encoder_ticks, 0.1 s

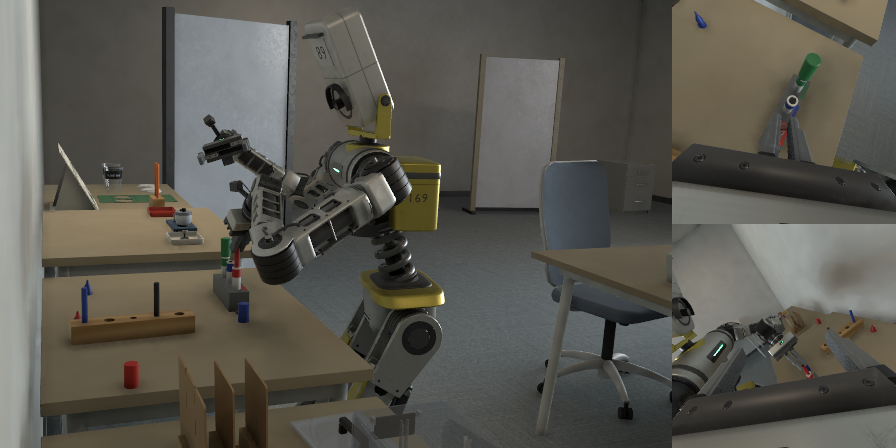R joints 18 62 9 105 -34 80 -37, 373 -251 363, 8 99 -7, 94 -9 -32, 110. L joints 59 26 -70 130 -129 76 29, 342 -57 154, 27 -58 -76, -90 -43 0, 11. Torso joints 401. Base. Camera 447 1745 547, -19 -97 -18, -98 18 4
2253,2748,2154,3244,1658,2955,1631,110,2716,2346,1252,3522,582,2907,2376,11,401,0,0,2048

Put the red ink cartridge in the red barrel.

2253,2748,2154,3244,1658,2955,1631,110,2681,2358,1227,3511,539,2875,2362,0,401,0,0,2048
